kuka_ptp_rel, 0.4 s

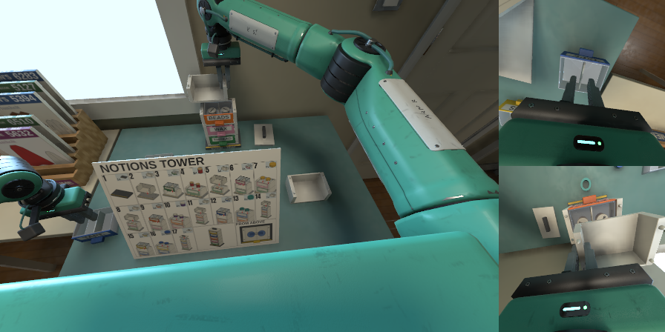R joints 94 3 -83 53 -91 98 -130, 726 15 241, 0 0 -100, 0 100 0, 12. L joints 83 93 -98 132 80 -79 48, 360 436 76, -1 0 -100, -14 99 1, 23. Torso joints 556. Base. Head -6 54. Camera 127 -5 587, 58 -6 -81, -11 -99 0

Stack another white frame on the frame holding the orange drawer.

R: PTP_REL {A1 -0.06, A2 0.44, A3 0.00, A4 0.49, A5 0.00, A6 0.00, A7 0.05}
R: GRIP(6.6)
L: PTP_REL {A1 0.00, A2 -0.21, A3 0.09, A4 0.12, A5 0.03, A6 -0.10, A7 0.32}
